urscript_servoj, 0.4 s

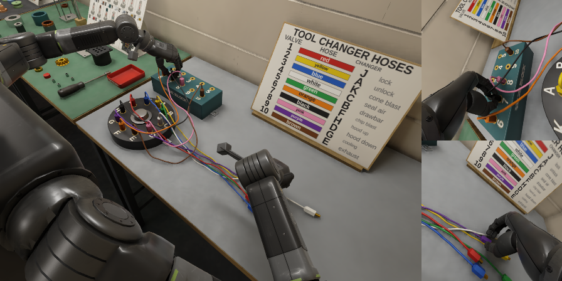R joints 32 62 -43 126 35 -75 56, 422 -268 31, 0 0 -100, 100 -3 0, 14, tips 15 32 125, 23 62 126, 6 62 125, -10 40 66, -21 39 59. L joints 69 52 -67 88 77 -51 -18, 586 251 96, 21 6 -98, -68 73 -10, 6, tips 14 -36 124, 24 -59 126, 6 -55 125, -10 -43 56, -22 -42 51. Torso joints 315. Base. Camera 17 -406 645, 53 43 -73, 64 -77 0
servoj([0.5659, 1.0775, -0.7586, 2.1977, 0.6106, -1.3074, 0.9768]) # right
rq_move(217) # right
set_thumb([0.015, 0.032, 0.125]) # right
set_index([0.023, 0.062, 0.126]) # right
set_middle([0.006, 0.062, 0.125]) # right
set_ring([-0.010, 0.040, 0.066]) # right
set_little([-0.021, 0.039, 0.059]) # right
servoj([1.2034, 0.9107, -1.1622, 1.5365, 1.3498, -0.8868, -0.3127]) # left
rq_move(239) # left
set_thumb([0.014, -0.036, 0.124]) # left
set_index([0.024, -0.059, 0.126]) # left
set_middle([0.006, -0.055, 0.125]) # left
set_ring([-0.010, -0.043, 0.056]) # left
set_little([-0.022, -0.042, 0.051]) # left
set_torso([0.315])
set_base([0.000, 0.000, 0.0000])

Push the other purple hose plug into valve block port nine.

servoj([0.5354, 1.0685, -0.7728, 2.1759, 0.5706, -1.2726, 0.9819]) # right
rq_move(187) # right
set_thumb([0.015, 0.024, 0.125]) # right
set_index([0.023, 0.070, 0.126]) # right
set_middle([0.006, 0.070, 0.125]) # right
set_little([-0.021, 0.039, 0.060]) # right
servoj([1.2012, 0.9103, -1.1638, 1.5351, 1.3492, -0.8867, -0.3132]) # left
rq_move(255) # left
set_thumb([0.016, -0.049, 0.119]) # left
set_index([0.022, -0.051, 0.123]) # left
set_middle([0.005, -0.048, 0.122]) # left
set_little([-0.021, -0.041, 0.051]) # left
set_base([0.000, 0.000, -0.0001])
